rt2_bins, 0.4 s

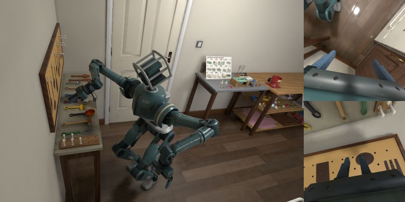R 529 -228 228, 76 -31 -58, 38 93 0, 28. L 317 471 58, 0 0 -100, 0 100 0, 110. Base. Camera 860 817 961, -61 -58 -54, -75 64 15

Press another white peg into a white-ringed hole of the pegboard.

0 138 180 94 145 170 125 190 128 128 128 128 128 128 0 128 128 128
